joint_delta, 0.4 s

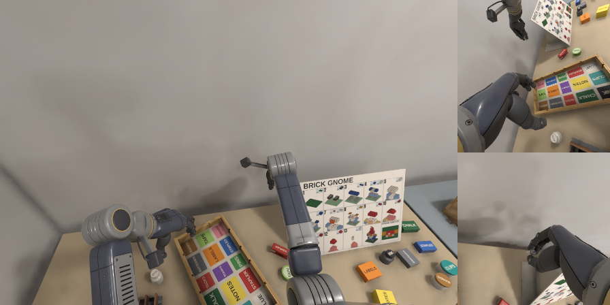R joints -2 34 4 73 -16 -72 22, 625 -249 239, 0 0 -100, 92 -40 1, 8, tips 15 37 123, 24 60 125, 6 58 124, -10 42 56, -22 42 51. L joints -50 20 53 106 14 -97 -51, 440 80 265, 0 0 -100, -62 79 0, 75, tips 15 -2 124, 24 -92 125, 6 -92 125, -10 -41 66, -21 -40 59. Torso joints 742. Base. Camera 118 -14 853, 75 -12 -65, -15 -99 0

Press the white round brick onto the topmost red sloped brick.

R500565499556503381467492t501508497i499494498m500496498r500500500l500500500 L500500500500500500500499t500500500i500500500l500500499 B500500500
